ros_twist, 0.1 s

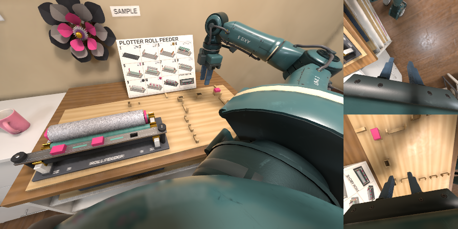R 343 -528 1005, 0 1 -100, -86 51 0, 36. L 332 329 1046, 0 0 -100, -34 94 0, 37. Base. Head -45 45. Camera 87 -57 1294, 50 -50 -71, -71 -71 0

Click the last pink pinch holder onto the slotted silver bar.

right_twist: {linear: {x: -0.035, y: -0.263, z: -0.128}, angular: {x: 0.00, y: 0.00, z: 0.00}}
right_gripper: {position: 0.036}
left_twist: {linear: {x: 0.000, y: 0.000, z: 0.000}, angular: {x: 0.00, y: 0.00, z: 0.00}}
left_gripper: {position: 0.037}
cmd_vel: {linear: {x: 0.000, y: 0.000}, angular: {z: 0.00}}
head: {pan: 0.00, tilt: 0.00}
